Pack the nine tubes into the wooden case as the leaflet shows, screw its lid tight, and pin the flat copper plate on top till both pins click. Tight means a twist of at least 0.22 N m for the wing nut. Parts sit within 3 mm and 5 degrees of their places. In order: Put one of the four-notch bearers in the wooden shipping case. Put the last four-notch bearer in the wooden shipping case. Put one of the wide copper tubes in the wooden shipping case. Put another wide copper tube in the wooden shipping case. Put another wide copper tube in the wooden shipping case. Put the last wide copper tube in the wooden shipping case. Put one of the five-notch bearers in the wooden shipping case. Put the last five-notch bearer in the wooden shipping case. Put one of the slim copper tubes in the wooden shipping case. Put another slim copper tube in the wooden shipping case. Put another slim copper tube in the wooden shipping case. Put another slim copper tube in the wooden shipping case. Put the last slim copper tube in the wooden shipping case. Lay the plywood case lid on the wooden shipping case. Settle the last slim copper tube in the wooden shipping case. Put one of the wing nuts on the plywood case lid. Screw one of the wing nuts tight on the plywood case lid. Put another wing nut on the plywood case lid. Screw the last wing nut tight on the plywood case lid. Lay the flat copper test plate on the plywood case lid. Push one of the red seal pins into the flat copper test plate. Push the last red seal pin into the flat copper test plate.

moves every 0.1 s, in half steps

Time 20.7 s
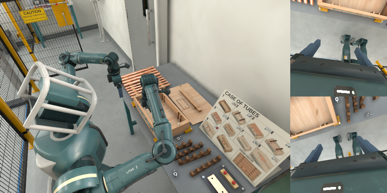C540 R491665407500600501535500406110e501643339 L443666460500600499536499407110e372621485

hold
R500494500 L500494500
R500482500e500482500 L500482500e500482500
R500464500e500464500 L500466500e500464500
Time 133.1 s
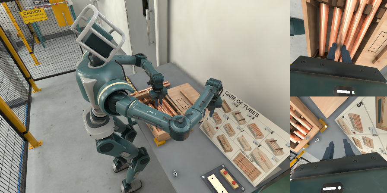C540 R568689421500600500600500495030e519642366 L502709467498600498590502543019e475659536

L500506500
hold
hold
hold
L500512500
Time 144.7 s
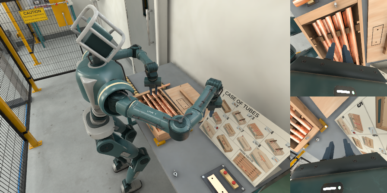C540 R568689421500600500600500495030e519642366 L495700488499600500600501491024e466650557

L505500557502538501500
L505500557502538501500
L505500557502538501500
L506500555499538502500
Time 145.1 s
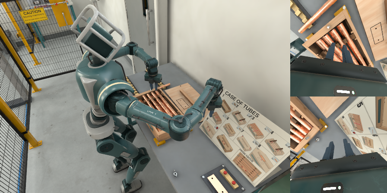C540 R568689421500600500600500495030e519642366 L496700500499600501593501462024e459648565

L505502557499538502500
L505502557502538501500
L505502557502538501500
L505504557500538500500
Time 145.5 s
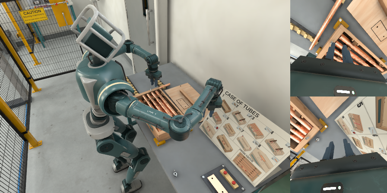C540 R568689421500600500600500495030e519642366 L497700513500600500578501438024e451646572

L505506557500538500500
L506510555500538500500
L506514555502538501500
L505520553501536503500
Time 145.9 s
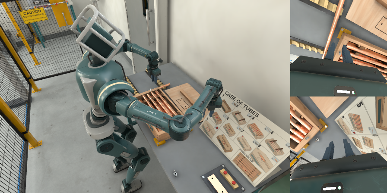C540 R568689421500600500600500495030e519642366 L498702527500600500554500416024e444646577

L503528537499526502500
L503530519500512500500
L502520505
hold
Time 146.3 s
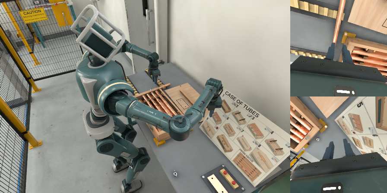C540 R568689421500600500600500495030e519642366 L498708532500600500544500410024e441648578

L498500499500500500500
hold
hold
hold
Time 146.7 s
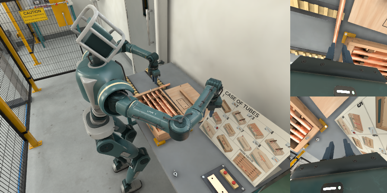C540 R568689421500600500600500495030e519642366 L498708532500600500544500410024e441648578

L488516501
L476534500498500499500
L462558501496500500500
L461574500
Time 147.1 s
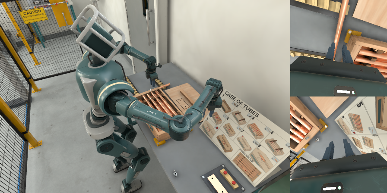C540 R568689421500600500600500495030e519642366 L492717532500600498544499410024e437651580

L472578498
L489566500498500499500
L498548499
L500530500
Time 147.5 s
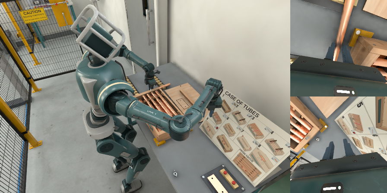C540 R568689421500600500600500495030e519642366 L489730532500600498544498410024e434657579

L500516500
hold
hold
L501500498500500500486
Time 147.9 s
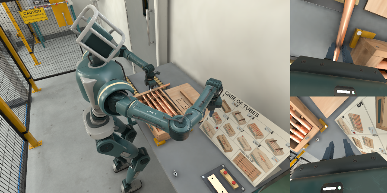C540 R568689421500600500600500495030e519642366 L490731532500600498544498410024e434658579

hold
hold
hold
L502496496
L502480496
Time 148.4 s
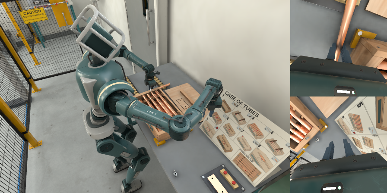C540 R568689421500600500600500495030e519642366 L489731533500600498544499410018e434658579

L502456496
L500428496500498500500
L499410493500494500500
L498402479502486501500
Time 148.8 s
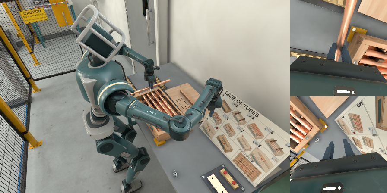C540 R568689421500600500600500495030e519642365 L490720531500600498545498411018e434653580

L497408463502478501500
L496430450500470500500
L496452446500464500500
L495472443501464498500
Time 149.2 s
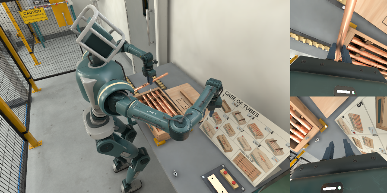C540 R568689421500600500600500495030e519642366 L489702521500600498564499423018e441648578

L496482441501464498500e545494472
L496492441500464500500e543498473
L496500441500464500500e542506471
L496506441498464499500e542510466
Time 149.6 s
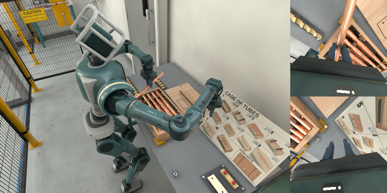C540 R568689421500600500600500495030e519642366 L488699510500600499580500440018e450648572

L496508441498464499500
L497508439500462500500
L497510439500462500500
L496510441498464499500
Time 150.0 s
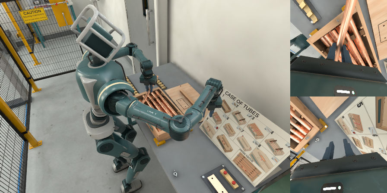C540 R568689421500600500600500495030e519642366 L488701495500600500595500468018e460651564

L495510443498464499500
L495510443500464500500
L496510441500464500500
L497510439498464499500
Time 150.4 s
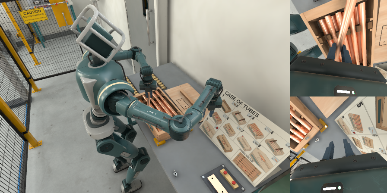C540 R568689421500600500600500495030e519642366 L487704482499600500600501495018e467654553

L497510439498464499500
L496510441497462501500
L496510441497462501500
L496512441498464499500
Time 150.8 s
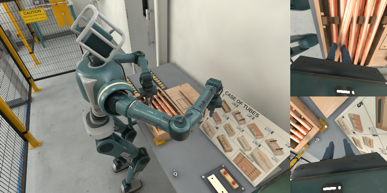C540 R568689421500600500600500495030e519642366 L486706469498600499597502524018e473658542

L494512445500466500500
L497514459500474500500
L499514473498484499500
L499508487
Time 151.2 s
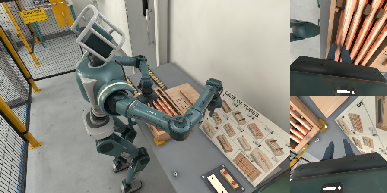C540 R568689421500600500600500495030e519642366 L486709461498600499591502542018e475661533

L499502497500498500500
hold
hold
hold
L498512504
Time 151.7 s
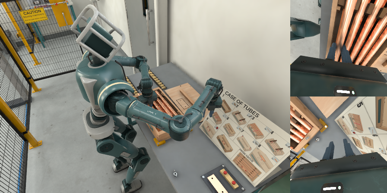C540 R568689421500600500600500495030e519642366 L485710460498600499590502543018e475661533

L498528505
L497534503
L500532500
L500526500
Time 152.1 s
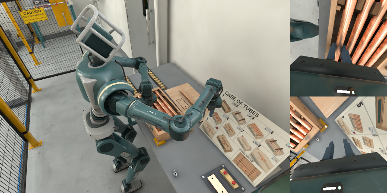C540 R568689421500600500600500495030e519642366 L485717460498600499590502543018e474664534

L500520500500500500510
L500510500500500500505
R501502503500500500510 L500500500
R499506517500498500500 L500480500
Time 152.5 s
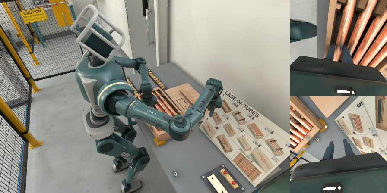C540 R568689421500600500600500495033e519642366 L485719460498600499590502543023e473665534

R497512536500494500500 L498458504
R497520560500490500500 L497436521
R496528577500486500500 L494426541
R494532590500484500500 L491436568e489442568
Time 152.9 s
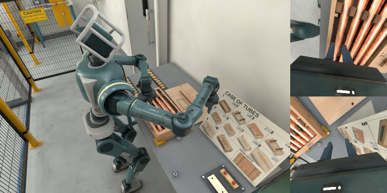C540 R568694433500600500600500502040e523645374 L484707465498600499590502543023e474659538

R492532595501484498500 L487452591e473442589
R493534598501486498500 L488466604e453466593
R493534598500486500500 L487478606502500501500e441484592
R494534596500484500500 L486486608e430486591
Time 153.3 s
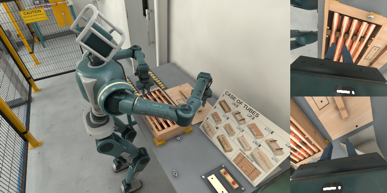C540 R566701454500600499599500514040e528648390 L481698486499600499590502543023e464651558

R494534596502484501500 L484490607
R494532596503484499500 L484490609
R494532596501484498500 L482492608
R494534596501484498500 L480492607
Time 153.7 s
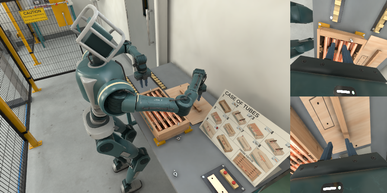C540 R565708475500600500597500526040e529652409 L478696509499600499590501543023e445648576

R494534596500484500500 L476490606
R494532590500486500500 L476490606
R496532577501488498500 L475490603502500501500
R497530549501492498500 L473490604
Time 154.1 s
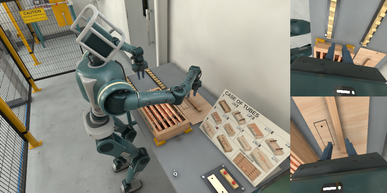C540 R563715494499600499593501536040e524654431 L472694532500600499590501543023e421645586

R499526526501496498500 L472490606
R500514509 L471490603
L470488601
L471490597
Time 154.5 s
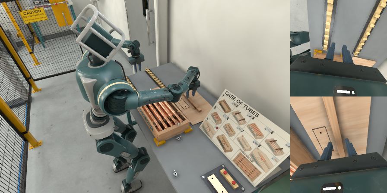C540 R563719498500600499593500537040e522656436 L466692552500600499590500543023e399641588

L474490587
L479494565
L485496544
L492498523
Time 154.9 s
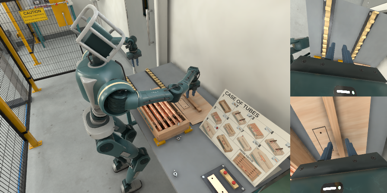C540 R563719498500600500593500537040e522656436 L460690570501600499590500543023e388639586

hold
hold
hold
hold
R502514496
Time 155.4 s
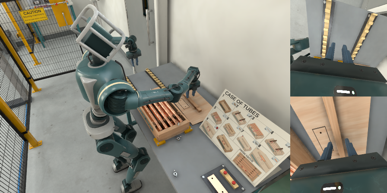C540 R563719498500600500593500537040e522656436 L460690571501600500590500543023e387639586

R501528494
R500536496
R501536498
R500532500
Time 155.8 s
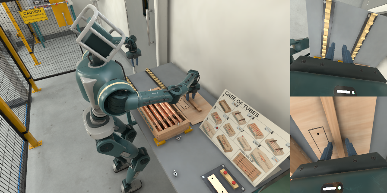C540 R564725497500600500593500537040e521659436 L460690571501600500590500543023e388639586

R500522500
R500510500
hold
R500500500
R500500500500500500473
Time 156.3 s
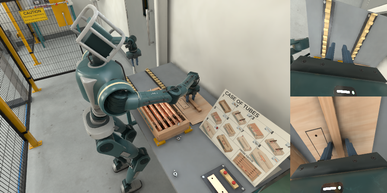C540 R564729497500600500593500537040e520660437 L460690571501600500590500543023e388639586

hold
hold
hold
hold
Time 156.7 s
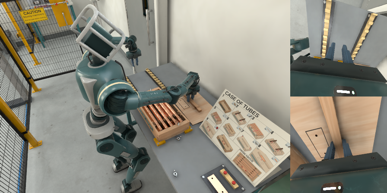C540 R564729497500600500593500537024e520660437 L460690571501600500590500543023e388639586

hold
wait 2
R500480500e508484493
R498458499
R493428497
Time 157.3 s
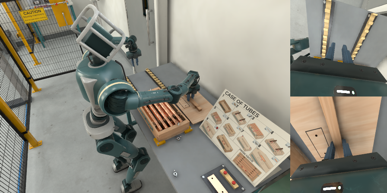C540 R563725497500600499593500537024e521658436 L460690571500600500590500543023e388639586

R484406493
R468402483
R452410476
R433428468e520476432
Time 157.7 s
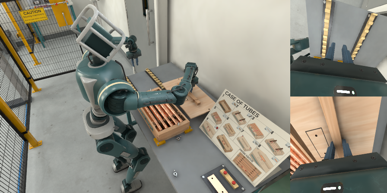C540 R557706493501600500593499537024e527651424 L460690571501600500590500543023e388639586

R418444458502498501500e516484426
R409464454e510494430
R405480453499498502500e505498436
R403492452
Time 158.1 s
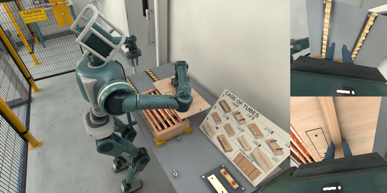C540 R540698485501600501593499538024e529649409 L460690571501600500590500543023e388639586

R403496452499496502500
R403496452
R402498454
R408500456499498502500
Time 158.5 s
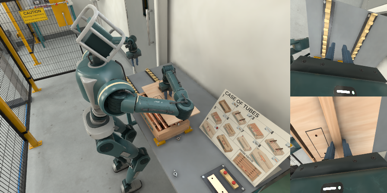C540 R520698475501600500592499539024e529651400 L460690571501600500590500543023e388639586

R417502460
R441508471500498500500
R464512482
R484506493
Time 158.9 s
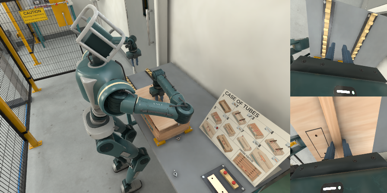C540 R504700467501600500591499541024e528654396 L460690571501600500590500543023e388639586

hold
R497498501
hold
R500498500
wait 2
R500502500499500502500
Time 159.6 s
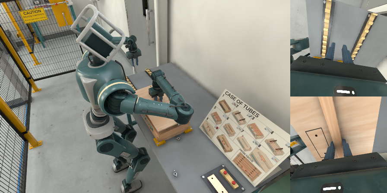C540 R503701467501600500591499541024e528654396 L460690571501600500590500543023e388639586

R500506500499498502500
R499508497
R500508500
R500508500
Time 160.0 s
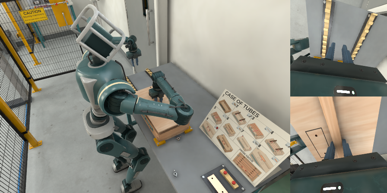C540 R503703466500600500591500542024e527656396 L460690571501600500590500543023e388639586

R500508500
R498512499
R498518499
R500518500
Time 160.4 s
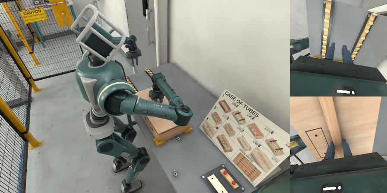C540 R503707466500600500591500542024e527657396 L460690571501600500590500543023e388639586

R500516500
hold
hold
hold
hold
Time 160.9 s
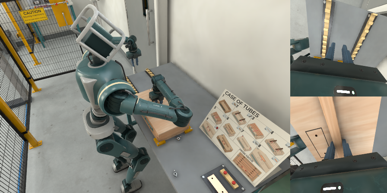C540 R503709466501600500591500541024e527658396 L460690571501600500590500543023e388639586

hold
R498490499
R500480500
R502472501e505482502
R502470501e505480502
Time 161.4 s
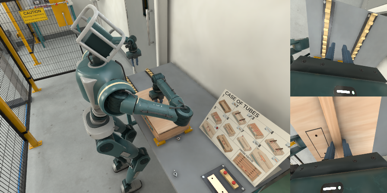C540 R503706466500600500591500542024e527656396 L460690571501600500590500543023e388639586

R502468501e505482504
R506468505e505484504 L502500496
R527478514e504486506 L506504481
R549488522e504488506 L514508460
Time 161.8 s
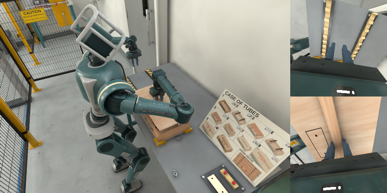C540 R504701467500600500591500542024e528653397 L461690570501600500590500544023e389639586

R571496532 L522512433
R585496541 L527516411
R590498543 L531518402
R592498544 L532520396
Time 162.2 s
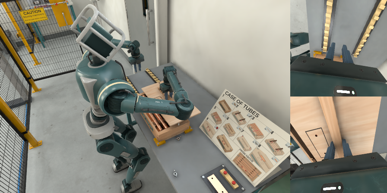C540 R523700476499600499591501542024e529652402 L467693552500600500590500543023e402643588

R587498541 L531518393e602518493
R578496535 L528518394
R558496526 L526516393
R537496519 L525518393
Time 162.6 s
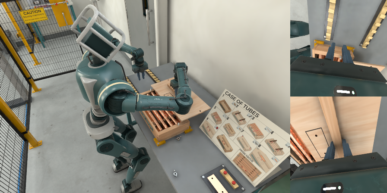C540 R539700483499600500591501542024e529651409 L473697528499600500590501543023e426648584

R519496511 L525516393
L523516392
L520516393
L518516392498500499500
